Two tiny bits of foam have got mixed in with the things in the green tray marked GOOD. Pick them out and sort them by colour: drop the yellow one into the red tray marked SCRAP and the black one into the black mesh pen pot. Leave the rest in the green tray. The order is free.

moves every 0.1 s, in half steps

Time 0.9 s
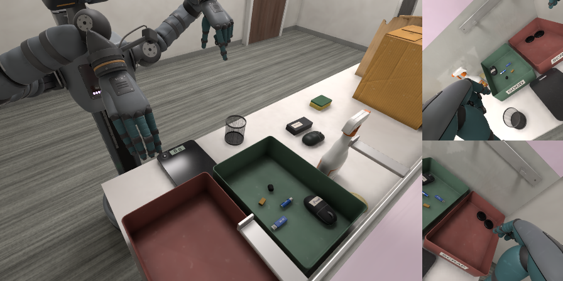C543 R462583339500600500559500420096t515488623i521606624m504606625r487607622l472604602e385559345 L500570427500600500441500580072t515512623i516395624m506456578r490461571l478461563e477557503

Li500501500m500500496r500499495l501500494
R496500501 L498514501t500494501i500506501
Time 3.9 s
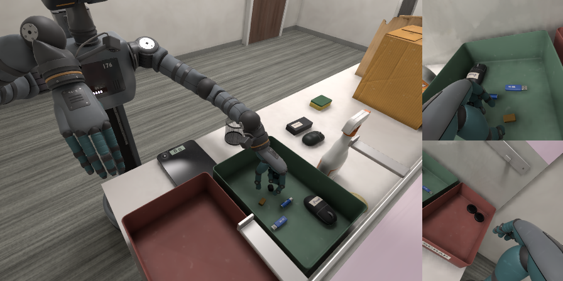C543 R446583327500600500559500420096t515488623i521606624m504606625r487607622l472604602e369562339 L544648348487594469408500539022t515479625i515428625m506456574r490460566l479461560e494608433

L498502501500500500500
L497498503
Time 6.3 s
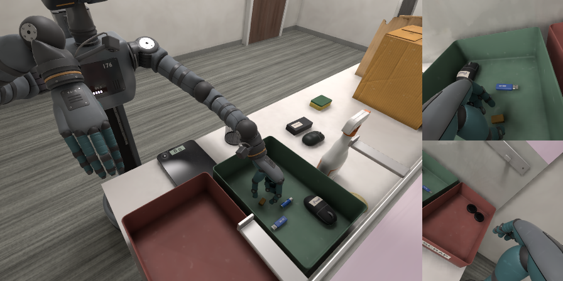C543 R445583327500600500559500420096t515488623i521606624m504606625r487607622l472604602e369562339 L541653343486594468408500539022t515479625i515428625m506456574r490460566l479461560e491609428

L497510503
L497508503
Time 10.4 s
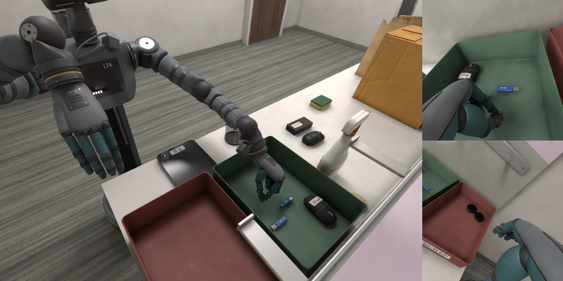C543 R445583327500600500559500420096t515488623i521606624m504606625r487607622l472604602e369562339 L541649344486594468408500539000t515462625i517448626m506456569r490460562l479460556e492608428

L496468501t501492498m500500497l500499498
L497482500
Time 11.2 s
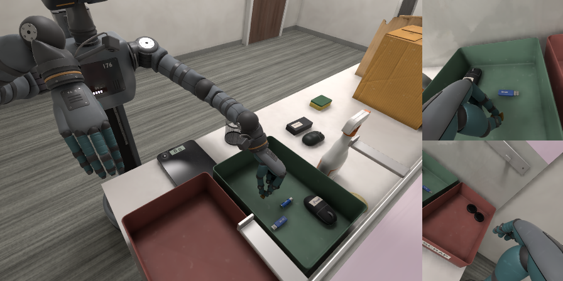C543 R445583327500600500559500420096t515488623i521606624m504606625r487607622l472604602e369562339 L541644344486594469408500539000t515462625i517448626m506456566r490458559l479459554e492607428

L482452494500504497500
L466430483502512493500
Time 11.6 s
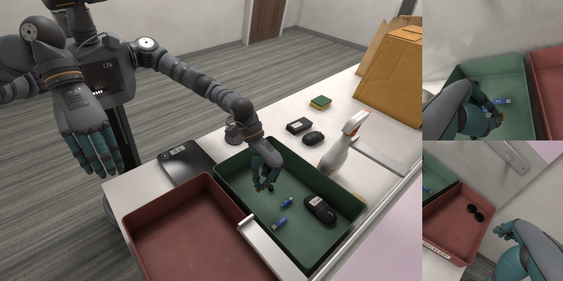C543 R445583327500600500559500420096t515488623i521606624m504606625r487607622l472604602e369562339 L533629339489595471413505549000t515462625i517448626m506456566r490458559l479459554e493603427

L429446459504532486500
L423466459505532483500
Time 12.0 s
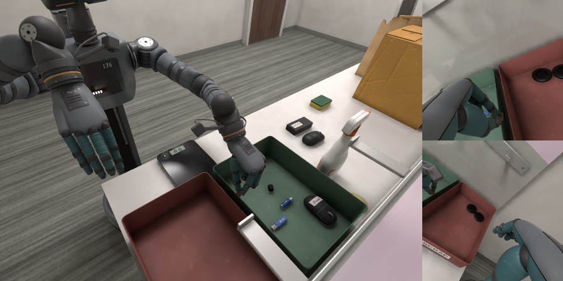C543 R445583327500600500559500420096t515488623i521606624m504606625r487607622l472604602e369562339 L517623329494597477429512570000t515462625i517448626m506456566r490458559l479459554e491600422

L426508459504532486500e479500471
L427522461505532483500
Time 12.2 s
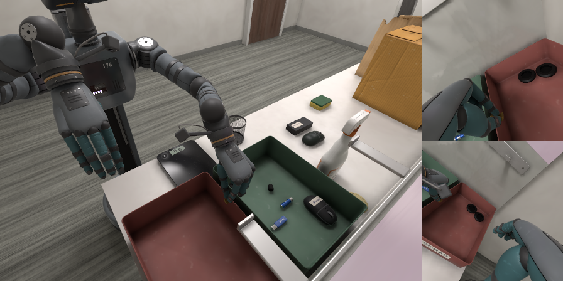C543 R445583327500600500559500420096t515488623i521606624m504606625r487607622l472604602e369562339 L509625325497598480439514578000t515463625i517448626m506456566r490458559l479459554e489600419

L430534461505532483500
L430550464503530485500
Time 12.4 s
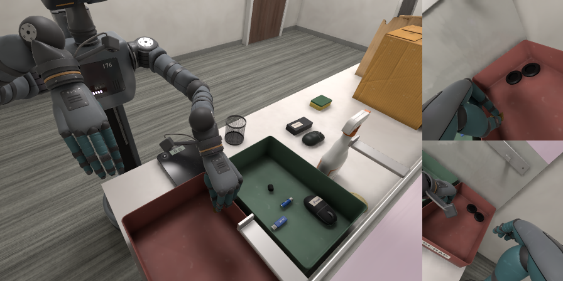C543 R445583327500600500559500420096t515488623i521606624m504606625r487607622l472604602e369562339 L504628321500598482447516584000t515463625i517448626m506456566r490458559l479459554e486601416

L434562466503530488500
L439570469503526488500
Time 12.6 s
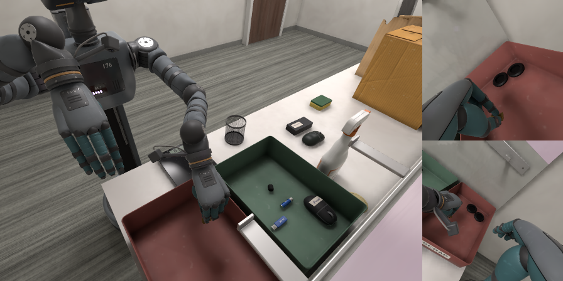C543 R445583327500600500559500420096t515488623i521606624m504606625r487607622l472604602e369562339 L496635317503598483458517589000t515463625i517448626m506456566r490458559l479459554e483604414

L447572473502518490500
L461560480501510494500
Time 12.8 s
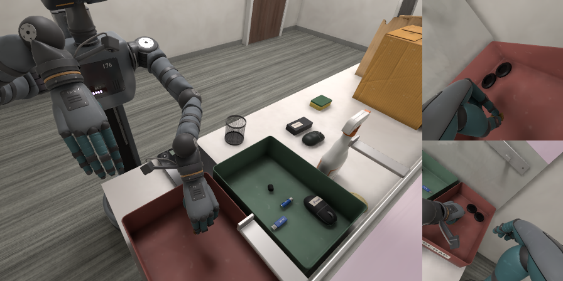C543 R445583327500600500559500420096t515488623i521606624m504606625r487607622l472604602e369562339 L490645313506599484467517593000t515463625i517448626m506456566r490458559l479459554e479607411

L474542490
L488522497
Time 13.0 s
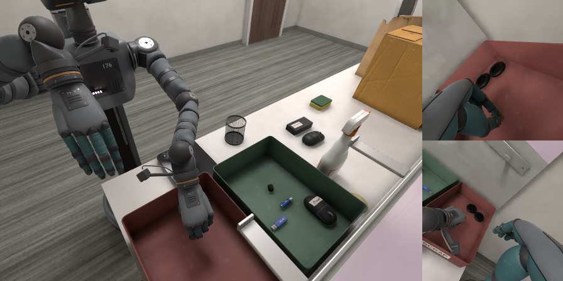C543 R445583327500600500559500420096t515488623i521606624m504606625r487607622l472604602e369562339 L488648312507598484467518593000t515463625i517448626m506456566r490458559l479459554e477609410

hold
hold
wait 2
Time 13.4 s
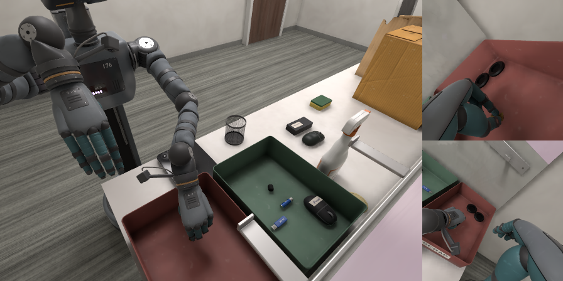C543 R445583327500600500559500420096t515488623i521606624m504606625r487607622l472604602e369562339 L487649312507598484467518593000t515463625i517448626m506456566r490458559l479459554e476610410

hold
L501498504
hold
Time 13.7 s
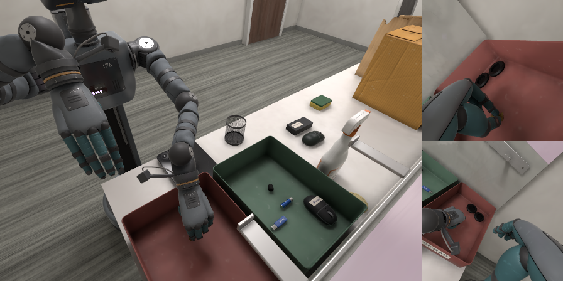C543 R445583327500600500559500420096t515488623i521606624m504606625r487607622l472604602e369562339 L488649312507598484467518593000t515463625i517448626m506456566r490458559l479459554e477610410

L499498506
hold
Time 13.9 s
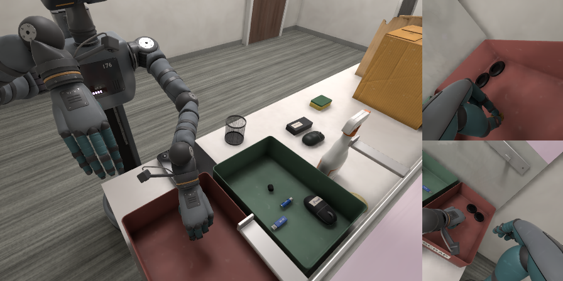C543 R445583327500600500559500420096t515488623i521606624m504606625r487607622l472604602e369562339 L488649312507598483467518593000t515463625i517448626m506456566r490458559l479459554e477610410

hold
L500498503i501507498
Lt501498499i500501500m500500502r500500501l501501501
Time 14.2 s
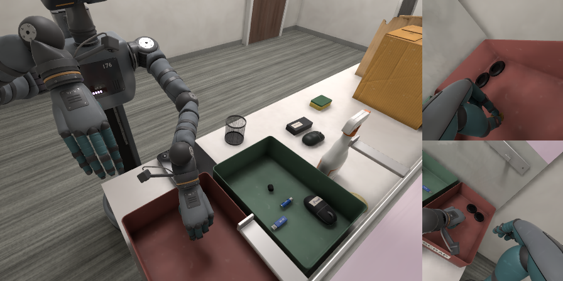C543 R445583327500600500559500420096t515488623i521606624m504606625r487607622l472604602e369562339 L488649312507598484467518593000t515462625i516448626m506456566r490458559l479459554e477610410

Lt500509500i499488501m500500505r500500502l500500503
Lt500516500i498480500m500500507r500503504l500501505
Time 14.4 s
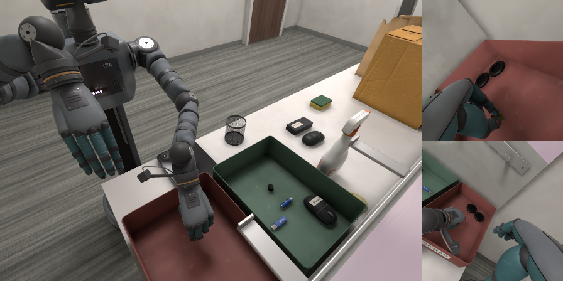C543 R445583327500600500559500420096t515488623i521606624m504606625r487607622l472604602e369562339 L488649312507598484467518593001t515466625i516444627m506456570r490459561l479460555e477610410

Lt500517500i498478500m500500506r500502504l500501504
Lt500511500l500501503
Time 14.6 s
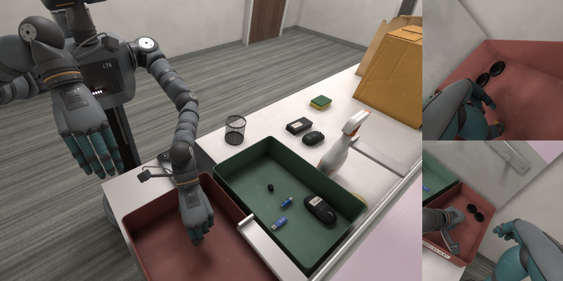C543 R445583327500600500559500420096t515488623i521606624m504606625r487607622l472604602e369562339 L488649312507598484467518593020t515478625i515429626m506456574r490461564l479460558e477610410

Li500494499r500500502
Lt500501500
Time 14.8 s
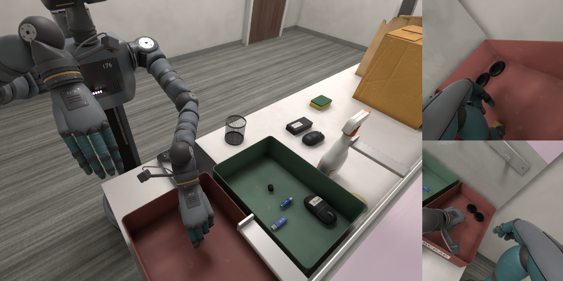C543 R445583327500600500559500420096t515488623i521606624m504606625r487607622l472604602e369562339 L488649312507598484467518593024t515480625i515426626m506456574r490461565l478461559e477610410

Li500501499r500499501
Lr500499501
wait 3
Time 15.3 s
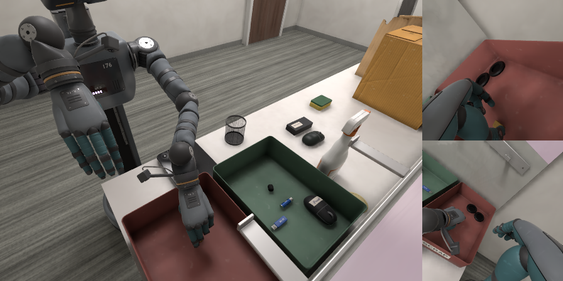C543 R445583327500600500559500420096t515488623i521606624m504606625r487607622l472604602e369562339 L488649312507598484467518593024t515480625i515427625m506456574r491460566l478461559e477610410

L510480512
L526458523500496503500
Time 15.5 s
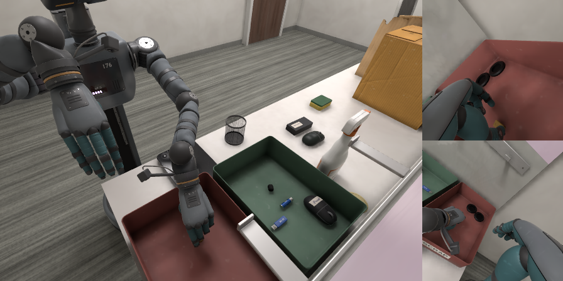C543 R445583327500600500559500420096t515488623i521606624m504606625r487607622l472604602e369562339 L488649312507598484467518593024t515480625i515427625m506456574r490460566l478461559e478609411

L543438535498486504500
L551428544499478506500e535472521
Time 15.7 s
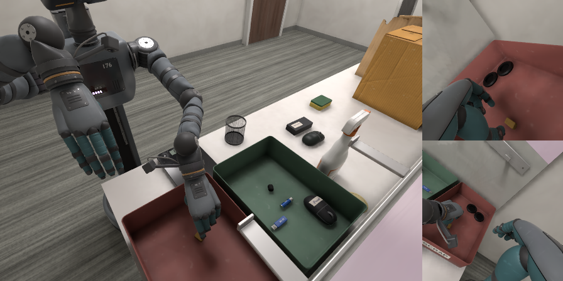C543 R445583327500600500559500420096t515488623i521606624m504606625r487607622l472604602e369562339 L493641316506598483462518591024t515480625i515427625m506456574r490460566l478461559e481608413

L559428548501472507500e535464521
L563436550500468510500e528470519
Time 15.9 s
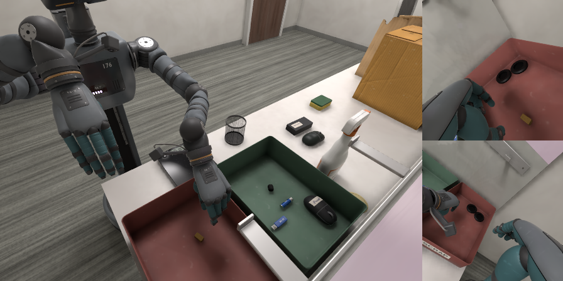C543 R445583327500600500559500420096t515488623i521606624m504606625r487607622l472604602e369562339 L498635320505599484455517588024t515480625i515427625m506456574r490460566l478461559e486604417

L565448553500466510500
L565460553500464510500
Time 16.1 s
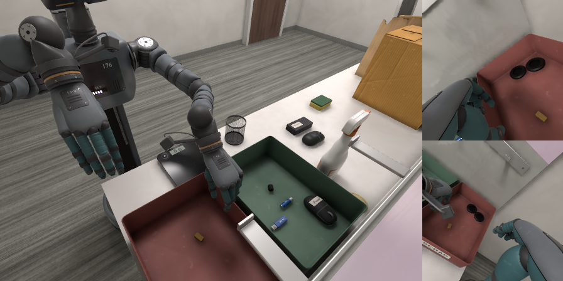C543 R445583327500600500559500420096t515488623i521606624m504606625r487607622l472604602e369562339 L507627327503599484441514579024t515480625i515427625m506456574r490460566l478461559e489602419

L565472553500464510500
L567484554499464508500
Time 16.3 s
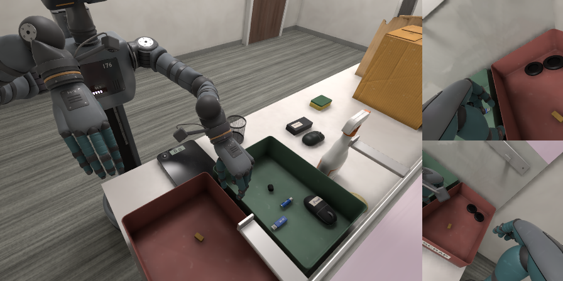C543 R445583327500600500559500420096t515488623i521606624m504606625r487607622l472604602e369562339 L512624331502599484432513573024t515480625i515427625m506456574r490460566l478461559e491600422

L569498555499464508500
L568510553500466510500
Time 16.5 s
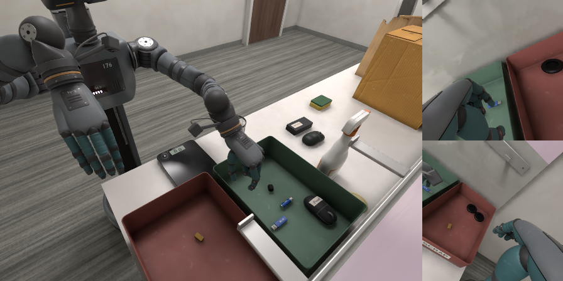C543 R445583327500600500559500420096t515488623i521606624m504606625r487607622l472604602e369562339 L522623338500599484420510560024t515480625i515427625m506456574r490460566l478461559e493600425

L567522554500466510500
L568534556502464509500
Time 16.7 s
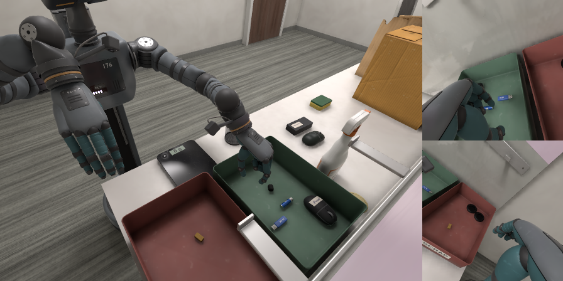C543 R445583327500600500559500420096t515488623i521606624m504606625r487607622l472604602e369562339 L530626344498599484413506549024t515480625i515427625m506456574r490460566l478461559e494601427

L568548556501466507500
L564558551499468508500e504510515
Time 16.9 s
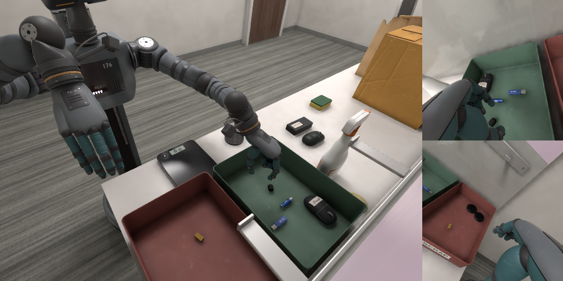C543 R445583327500600500559500420096t515488623i521606624m504606625r487607622l472604602e369562339 L538631350497599484407503537024t515480625i515427625m506456574r490460566l478461559e495602430

L560568549499474506500e503512513
L552568543500482503500
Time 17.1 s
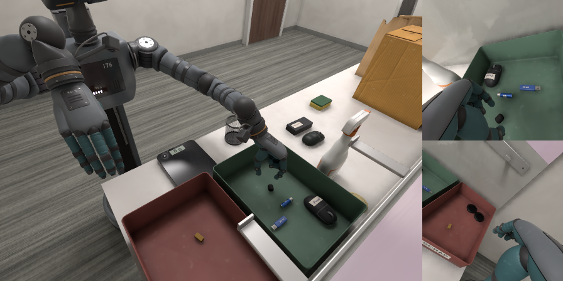C543 R445583327500600500559500420096t515488623i521606624m504606625r487607622l472604602e369562339 L545638355496598483404500527024t515480625i515427625m506456574r490460566l478461559e495603432

L539558536500490503500
L524540524500496500500
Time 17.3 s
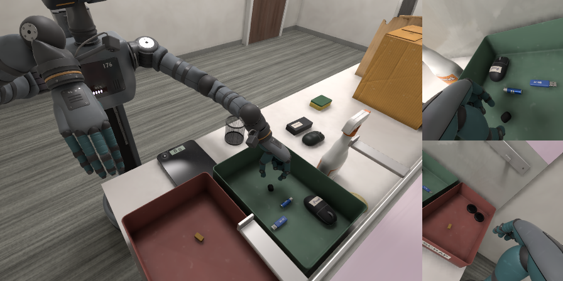C543 R446583327500600500559500420096t515488623i521606624m504606625r487607622l472604602e369562339 L550645359495598483403499522024t515480625i515427625m506456574r490460566l478461559e495605433

L510518512
hold
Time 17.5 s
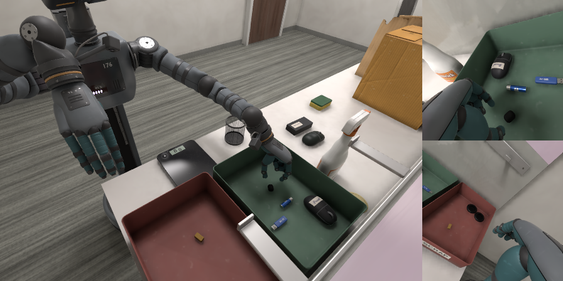C543 R446583327500600500559500420096t515488623i521606624m504606625r487607622l472604602e369562339 L551648361495598483402499522024t515480625i515427625m506456574r490460566l478461559e495606434

L496498501
hold
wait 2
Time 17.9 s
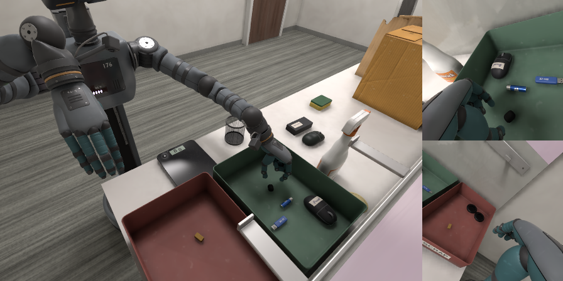C543 R445583327500600500559500420096t515488623i521606624m504606625r487607622l472604602e369562339 L551648361496598483402500522024t515480625i515427625m506456574r490460566l478461559e495606434

L494498499
hold
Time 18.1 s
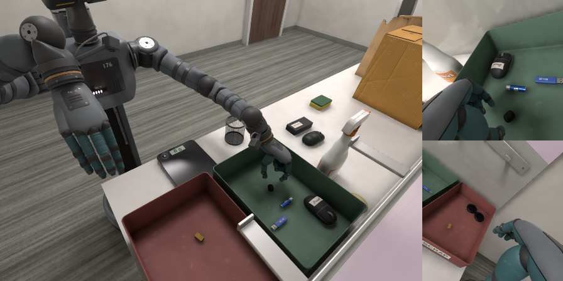C543 R445583327500600500559500420096t515488623i521606624m504606625r487607622l472604602e369562339 L551648361496598483402500522024t515480625i515427625m506456574r490460566l478461559e495606434

hold
L496498501
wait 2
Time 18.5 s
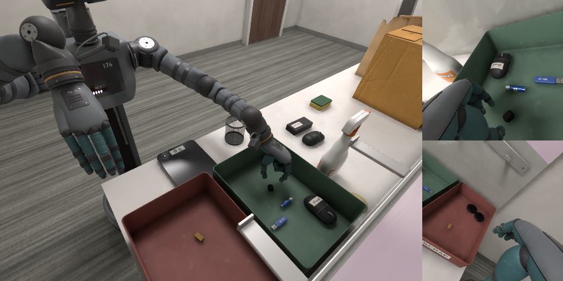C543 R445583327500600500559500420096t515488623i521606624m504606625r487607622l472604602e369562339 L551648360496598483402500522024t515480625i515427625m506456574r490460566l478461559e495606433

L494504492
L492512483
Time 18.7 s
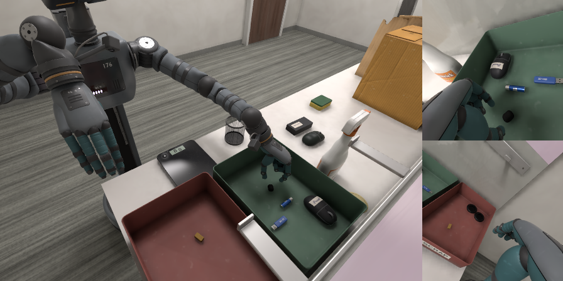C543 R445583327500600500559500420096t515488623i521606624m504606625r487607622l472604602e369562339 L551649360496598483402499522024t515480625i515427625m506456574r490460566l478461559e494606433

L491522482
L492528486499502498500
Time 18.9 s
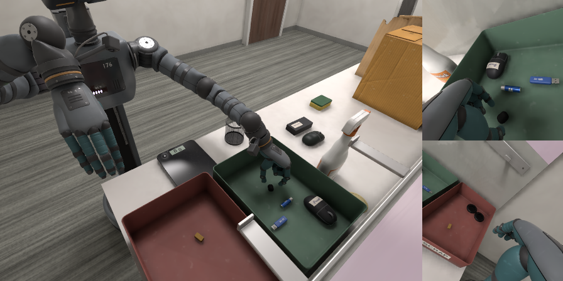C543 R445583327500600500559500420096t515488623i521606624m504606625r487607622l472604602e369562339 L550651357496598483403500522024t515480625i515427625m506456574r490460566l478461559e493607430

L495526494
L497518500
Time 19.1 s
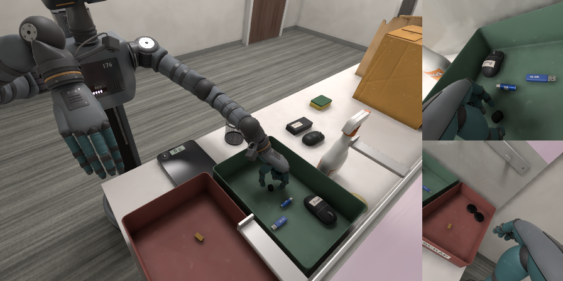C543 R445583327500600500559500420096t515488623i521606624m504606625r487607622l472604602e369562339 L550654356496598483403500523024t515480625i515427625m506456574r490460566l478461559e492608429

L497508503
hold
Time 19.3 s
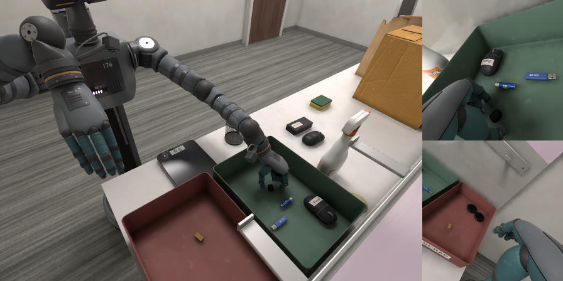C543 R445583327500600500559500420096t515488623i521606624m504606625r487607622l472604602e369562339 L550656356496598483403500523024t515480625i515427625m506456574r490460566l478461559e492608429

hold
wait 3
L498496504
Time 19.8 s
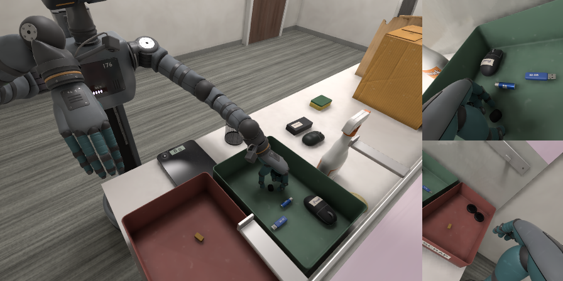C543 R445583327500600500559500420096t515488623i521606624m504606625r487607622l472604602e369562339 L550656356496598483403500523024t515480625i515427625m506456574r490460566l478461559e492608429

hold
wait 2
Lt500494500i500505500
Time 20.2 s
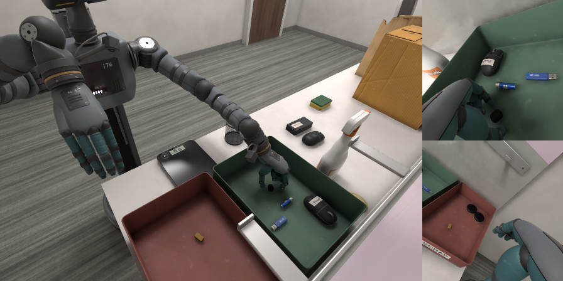C543 R445583327500600500559500420096t515488623i521606624m504606625r487607622l472604602e369562339 L550655356496598483403500523024t515480625i515427625m506456574r490460566l478461559e492608429

hold
Lt500494500
